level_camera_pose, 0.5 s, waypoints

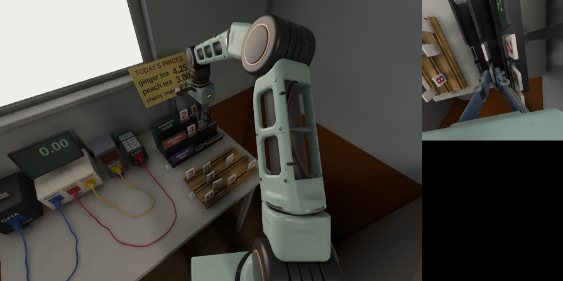R -38 561 621, 0 100 1, -61 -1 79, 16. Base. Head -5 48. Camera 665, 0 74 67, 100 0 0
R490640405500600501439499579016 B500500500 E500500

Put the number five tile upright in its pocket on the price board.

R490636404500600501439499579016
